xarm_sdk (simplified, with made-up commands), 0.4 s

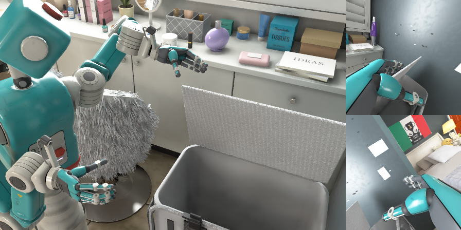R 354 8 981, 42 91 4, 90 -42 7, 63, tips 10 -8 81, 14 69 82, 3 70 83, -8 70 80, -19 69 68. L 288 298 1062, 92 -16 -36, -16 -99 3, 63, tips 10 7 81, 14 -69 82, 3 -70 83, -8 -70 80, -18 -68 68. Camera 742 -193 1425, -58 56 -59, 69 72 -1
right.set_servo_cartesian([354.0, 7.8, 981.4, 64.1, -85.4, -179.2])
right.set_gripper_position(850)
right.move_thumb(9.8, -7.6, 81.3)
right.move_index(13.9, 69.4, 82.1)
right.move_middle(2.6, 69.8, 82.7)
right.move_ring(-8.3, 70.1, 80.3)
right.move_little(-18.6, 68.6, 67.6)
left.set_servo_cartesian([288.4, 298.0, 1061.7, 175.4, -69.1, -5.0])
left.set_gripper_position(850)
left.move_thumb(9.9, 7.4, 81.4)
left.move_index(13.9, -69.1, 82.2)
left.move_middle(2.6, -69.6, 82.7)
left.move_ring(-8.3, -70.1, 80.2)
left.move_little(-18.5, -68.3, 67.8)

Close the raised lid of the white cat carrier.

right.set_servo_cartesian([356.2, 17.5, 965.8, 94.4, -81.3, -207.5])
left.set_servo_cartesian([287.1, 330.1, 1078.4, 153.5, -65.4, 18.0])
left.set_gripper_position(816)
left.move_thumb(10.0, 3.4, 82.5)
left.move_index(13.9, -65.3, 83.3)
left.move_middle(2.6, -66.7, 82.7)
left.move_ring(-8.3, -67.0, 80.3)
left.move_little(-18.4, -65.5, 68.9)
